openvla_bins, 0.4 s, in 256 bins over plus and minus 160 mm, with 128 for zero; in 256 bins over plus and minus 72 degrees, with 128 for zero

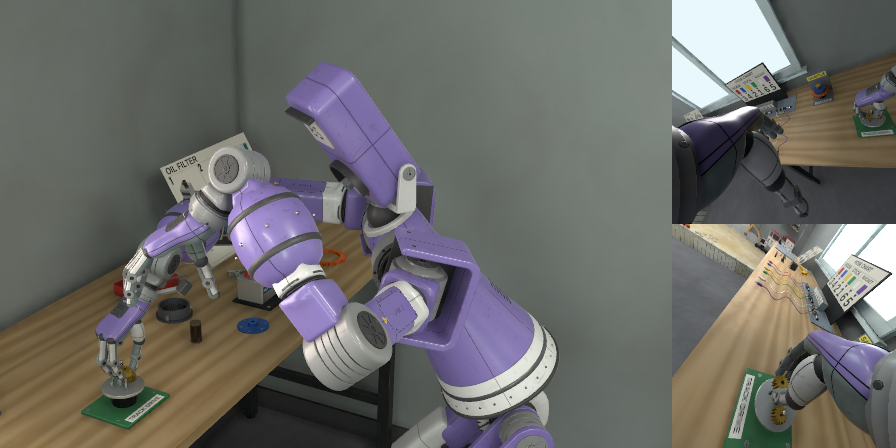R -404 276 1596, -1 93 36, -68 26 -69, 17, tips 15 30 124, 24 62 125, 6 62 125, -10 42 56. L -245 103 1260, -1 93 36, 100 -1 6, 96, tips 15 12 123, 21 -106 124, 4 -106 125, -13 -107 122. Base. Camera 933, 1 -93 -36

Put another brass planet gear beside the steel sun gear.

127 134 132 128 125 127 6 128 128 128 128 128 128 128 128 128 128 128 128 128 128 128 128 128 128 255 128 128 128 128 128 128 128 128 128 128 128 128 128 128 128
